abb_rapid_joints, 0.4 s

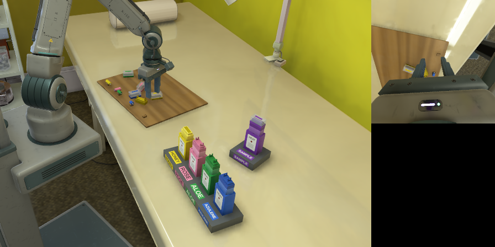R joints -31 24 -52 125 28 43 43, 439 -89 126, 0 0 -100, -99 -14 0, 40. Torso joints 514. Base. Camera -377 -1025 886, 59 55 -59, 70 -71 4
MoveAbsJ [-31.5,23.7,-52.2,125.4,27.7,42.7,42.6], vmax, fine, tool0;
g_MoveTo 39.8;
Set_torso [514.2];
Set_base [0.0,0.0,0.0];

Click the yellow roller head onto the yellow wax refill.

MoveAbsJ [-37.4,29.8,-45.1,123.9,34.0,38.8,43.6], vmax, fine, tool0;
Set_torso [513.1];
